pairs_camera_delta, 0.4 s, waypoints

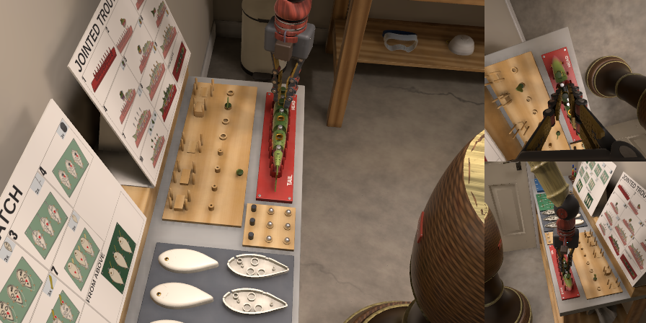R 92 -149 1130, -2 66 75, 94 28 -22, 14. Base. Camera 852, 2 -65 -76

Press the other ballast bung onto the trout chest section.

position x=+1 y=-3 z=-4 rotation rx=+0.1 ry=+0.0 rz=+0.0 grip=-7 | base forward=+0 left=+0 turn_left=+0.0
